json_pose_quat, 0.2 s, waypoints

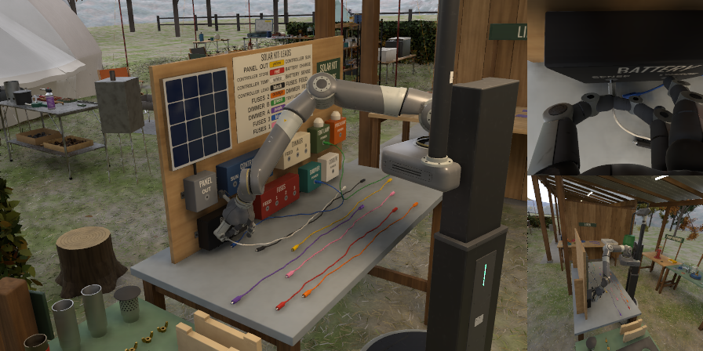R 488 577 56, 49 11 -87, 23 -97 0, 0, tips 0 -13 156, 30 90 178, 0 4 157, -30 89 178. Base. Camera -923 1364 851, 78 -53 -33, -57 -82 -4
{"arm": {"position": [0.488, 0.577, 0.056], "rotation": [0.028, -0.960, -0.110, -0.258], "gripper": 0.000, "thumb": [0.000, -0.013, 0.156], "index": [0.030, 0.090, 0.178], "middle": [0.000, 0.004, 0.157], "ring": [-0.030, 0.089, 0.178]}, "base": [0.000, 0.000, 0.000]}

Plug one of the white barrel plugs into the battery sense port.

{"arm": {"position": [0.489, 0.577, 0.056], "gripper": 0.009, "thumb": [0.000, -0.024, 0.156], "index": [0.030, 0.114, 0.166], "middle": [0.000, 0.020, 0.159], "ring": [-0.030, 0.119, 0.162]}}
